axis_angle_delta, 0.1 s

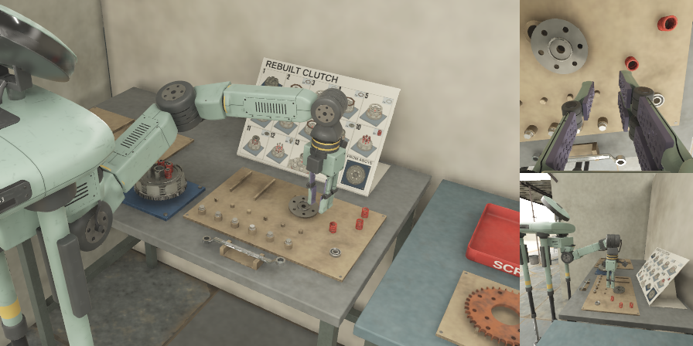R 685 -309 84, -1 1 -100, -4 -100 -1, 28. Base. Camera -301 -855 856, 68 50 -53, 61 -79 3

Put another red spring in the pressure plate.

position: 1.2 -3.2 -1.3; rotation: -0.18 -0.22 -0.96 2.6
base: 0.0 0.0 0.0
